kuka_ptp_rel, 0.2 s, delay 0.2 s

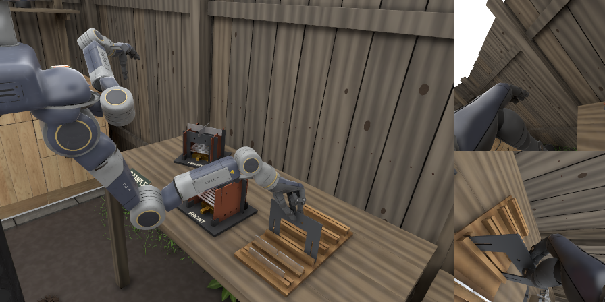R joints 11 35 18 78 -17 -62 -42, 585 -484 139, 0 -58 -81, 100 0 0, 0, tips 15 41 124, 24 55 126, 6 54 125, -10 40 59, -21 39 54. L joints -43 84 57 118 -54 -68 -40, 521 337 449, 47 27 -84, -73 -42 -54, 96, tips 15 12 123, 21 -106 124, 4 -106 125, -13 -107 122, -28 -104 102. Torso joints 630. Base. Camera -112 -864 695, 65 63 -42, 72 -69 6

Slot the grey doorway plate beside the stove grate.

R: PTP_REL {A1 0.03, A2 0.74, A3 -0.13, A4 0.63, A5 -0.06, A6 -1.34, A7 -0.30}
